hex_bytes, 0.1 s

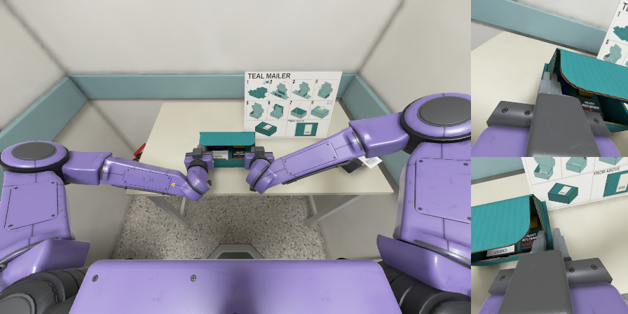R 84 498 377, 5 54 84, 100 -4 -3, 19. L -131 491 403, -4 24 97, 100 -5 5, 2. Base. Head 0 55. Camera 609, 0 82 57, 100 0 0

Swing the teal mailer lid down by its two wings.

8478627EE80268C79BCC7800800800800800800FFF800800800800800
